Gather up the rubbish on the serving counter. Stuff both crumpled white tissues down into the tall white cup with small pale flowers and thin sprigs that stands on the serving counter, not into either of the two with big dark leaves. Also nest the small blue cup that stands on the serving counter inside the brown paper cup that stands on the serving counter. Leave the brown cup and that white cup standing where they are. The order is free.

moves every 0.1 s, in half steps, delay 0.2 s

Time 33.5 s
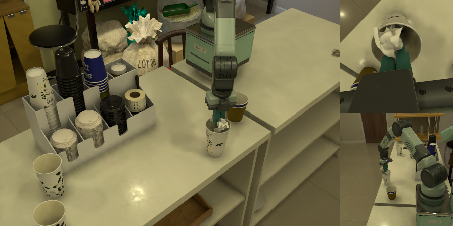C539 R540724506500600501402500479006e542611566

R500558500
R500556500
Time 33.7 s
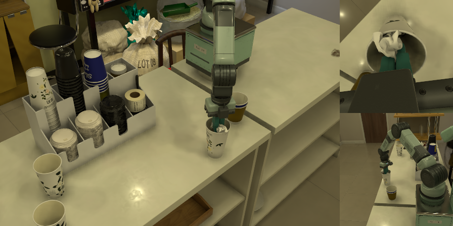C539 R540731506500600500402500479006e541615563

R500546500
R500534500
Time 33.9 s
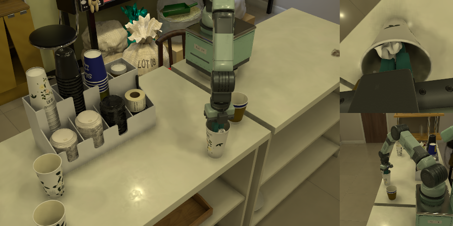C539 R540737506500600500402500479006e541619561

R500520500
hold
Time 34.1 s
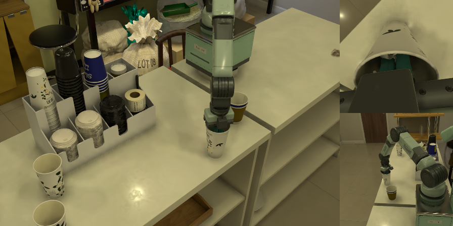C539 R540741506500600500402500479006e541622560

hold
R500498500500500500519
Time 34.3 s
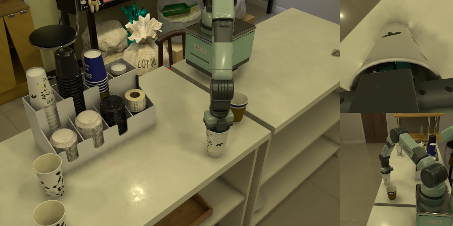C539 R540742506500600500402500479006e541622560

hold
R500500500
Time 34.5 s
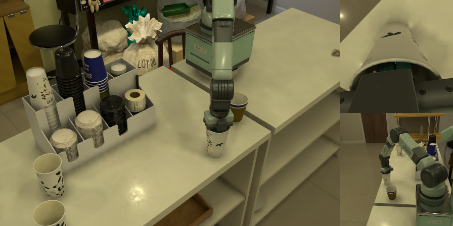C539 R540742506500600500402500479006e541622560

hold
R500500500
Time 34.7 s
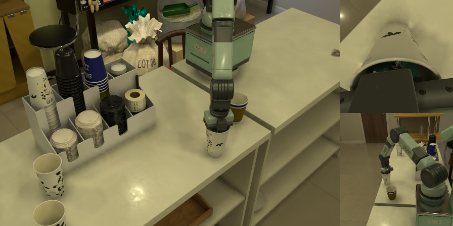C539 R540742506500600500402500479025e541622560

R500484500
R500462500
R500438498
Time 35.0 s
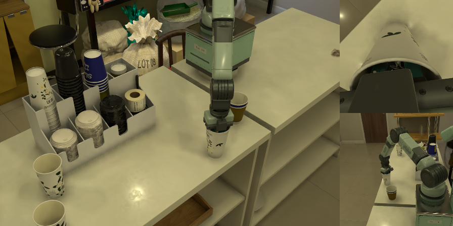C539 R540742506500600500402500479025e541621560

R502422500
R502414500
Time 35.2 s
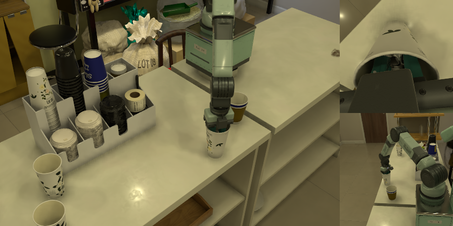C539 R539736506500600500402500479025e541617562

R500414500
R500432500
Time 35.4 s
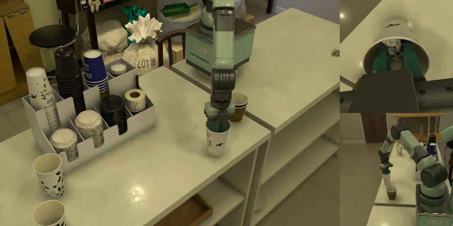C539 R540727506500600499402500479025e542611566

R500452500
R500476500
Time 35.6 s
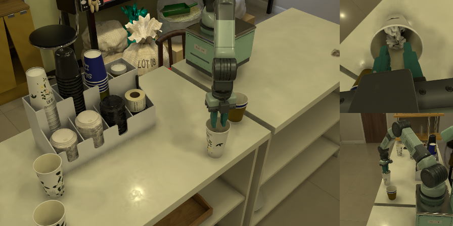C539 R540718506500600499402500479025e542607569

R500492500
hold
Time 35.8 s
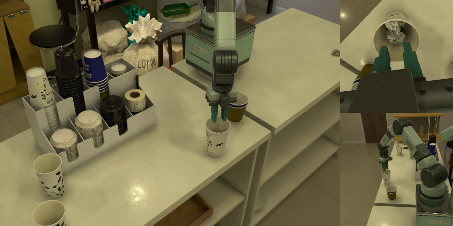C539 R540714506500600499402500479025e542605570

hold
R500482508500502502540
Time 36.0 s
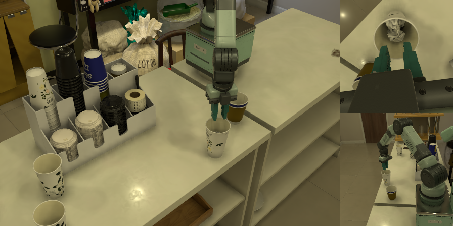C539 R540714506500600500402500479025e542605570

R502460517500502502540
R502436525500500500540
R503430531502500500531
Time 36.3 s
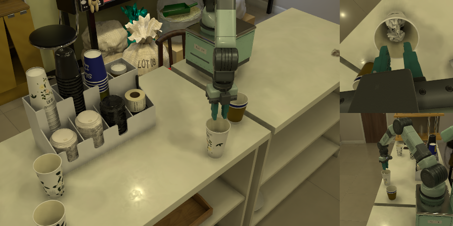C539 R540711507500600499402500480032e543602573

R502440525500500500500
R504458517
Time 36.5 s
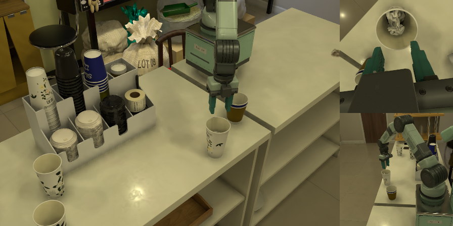C539 R540704510500600499402500480061e543597578

R502478509
hold
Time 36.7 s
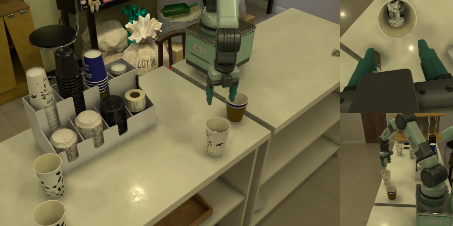C539 R540698512500600499402499480070e544594581

hold
hold
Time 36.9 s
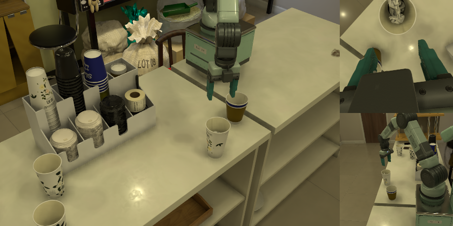C539 R541696513500600499402500480070e544593582

hold
hold
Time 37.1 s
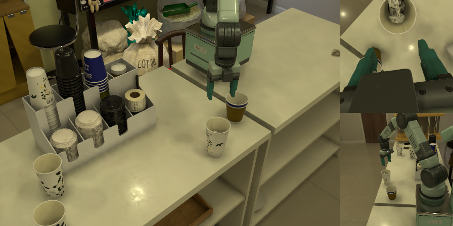C539 R541696513500600499402500480070e544593582

hold
hold
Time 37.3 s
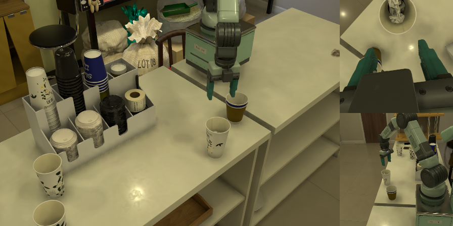C539 R541696513500600500402500480070e544593582

hold
hold
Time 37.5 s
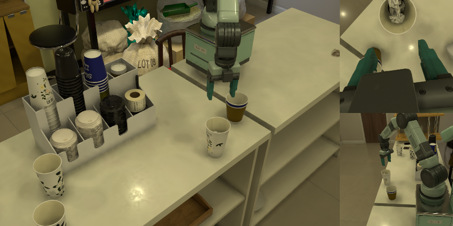C539 R541696513500600500402500480070e544593582

hold
